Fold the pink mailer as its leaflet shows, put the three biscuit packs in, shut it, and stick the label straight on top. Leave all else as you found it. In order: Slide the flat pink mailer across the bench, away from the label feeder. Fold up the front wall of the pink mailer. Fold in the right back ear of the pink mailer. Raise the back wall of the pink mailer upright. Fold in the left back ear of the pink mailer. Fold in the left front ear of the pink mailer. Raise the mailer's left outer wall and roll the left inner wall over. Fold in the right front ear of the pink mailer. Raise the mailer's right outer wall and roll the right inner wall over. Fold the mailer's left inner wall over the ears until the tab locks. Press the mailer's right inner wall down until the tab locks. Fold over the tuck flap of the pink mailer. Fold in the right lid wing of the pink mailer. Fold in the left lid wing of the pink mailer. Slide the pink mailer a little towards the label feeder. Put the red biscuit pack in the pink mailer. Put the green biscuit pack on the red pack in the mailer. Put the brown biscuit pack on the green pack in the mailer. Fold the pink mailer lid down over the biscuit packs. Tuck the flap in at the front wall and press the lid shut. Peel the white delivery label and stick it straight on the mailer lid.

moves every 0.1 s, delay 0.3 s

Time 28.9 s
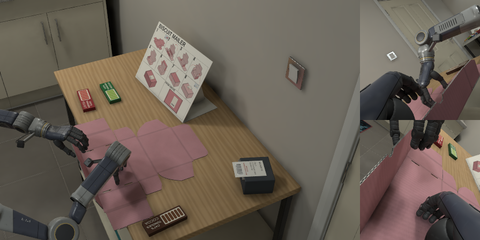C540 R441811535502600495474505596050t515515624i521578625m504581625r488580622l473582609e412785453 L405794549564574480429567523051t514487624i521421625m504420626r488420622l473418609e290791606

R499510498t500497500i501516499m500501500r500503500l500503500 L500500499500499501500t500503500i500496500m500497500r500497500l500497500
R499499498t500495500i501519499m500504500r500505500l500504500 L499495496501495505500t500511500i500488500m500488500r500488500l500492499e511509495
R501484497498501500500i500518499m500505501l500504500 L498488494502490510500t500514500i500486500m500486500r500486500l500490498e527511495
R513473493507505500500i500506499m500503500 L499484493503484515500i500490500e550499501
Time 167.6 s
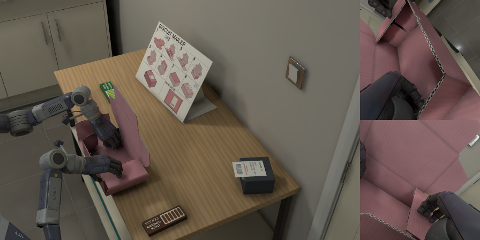C540 R437794521526596514587470540057t516514624i521586625m504587625r487580622l472582609e407790434 L427812579510596525436487576011t511471626i520458614m504432623r488427622l472426609e340792589

Lt503512499i500487505m500489502r500492500l500493500
Lt505523499i500474509m500481503r500486500l501489500
Lt507534498i500468508m501470503r500481500l501486498
Lt506529497i501471506m501467503r500489500
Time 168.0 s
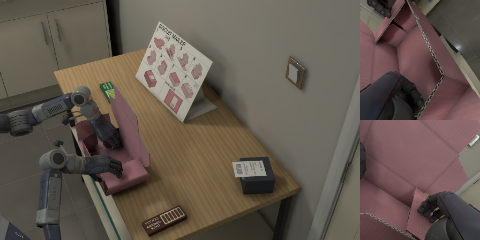C540 R437794521526596514587471540057t516514624i521586625m504587625r487580622l472582609e407790434 L427813579509596525436486576014t510471625i520454615m504431621r488423622l472421609e340793589

Lt502512498i501467505m501462502r500493499l500497499
Lt500496501i502459503m501462499r500500499
Lt498491502i502458501m501466498r500502500l499502501
Lt498492502i502461498m501476497r500505500l500502501
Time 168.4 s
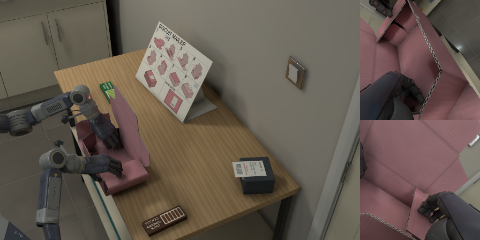C540 R437794521526596514587471540057t515515624i521586625m503587625r487580622l472582609e407790434 L426812581510596525436487576063t517505622i520438621m504416622r488405622l473406607e340793590

Li503461497m500503502r500505500l500501501
L502513497t500498500i504460495m499520504
L502503496i504459494m499525504
L501491496i505469493m499519502
